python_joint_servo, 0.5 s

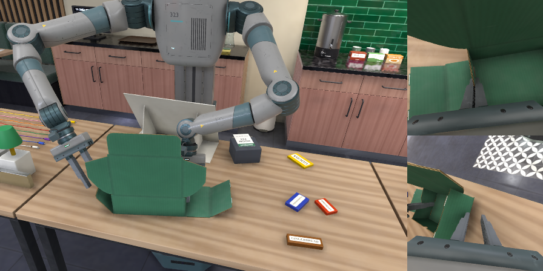R joints 74 56 -113 97 96 -25 22, 589 -265 86, 23 50 -83, 21 -86 -46, 34. L joints 63 21 -108 101 36 -73 101, 551 59 19, 35 3 -94, 7 -100 0, 3. Torso joints 893. Base. Camera 1335 182 724, -87 -7 -48, -11 99 4
right.servo_j([1.284, 0.969, -1.969, 1.689, 1.684, -0.439, 0.376])
right.gripper.move(0.034)
left.servo_j([1.098, 0.367, -1.886, 1.768, 0.632, -1.273, 1.764])
left.gripper.move(0.003)
torso.move(0.893)
base.move(0.000, 0.000, 0.000)

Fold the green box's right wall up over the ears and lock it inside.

right.servo_j([1.179, 0.928, -1.880, 1.799, 1.122, -0.300, 0.825])
left.servo_j([1.089, 0.361, -1.891, 1.749, 0.633, -1.260, 1.754])
left.gripper.move(0.000)
base.move(0.000, 0.000, 0.001)
